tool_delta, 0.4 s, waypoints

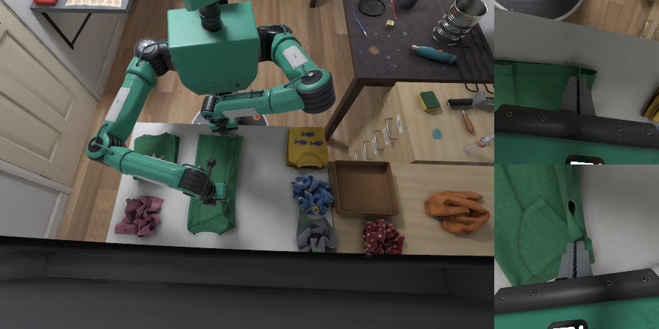R -105 876 212, 29 96 -1, 96 -29 -4, 2. L -75 923 512, 29 96 1, 96 -29 -4, 2. Base. Camera 970, -1 93 37, 100 1 0

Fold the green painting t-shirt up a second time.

R500463508499500500502 L500483495490501501502 B500500500
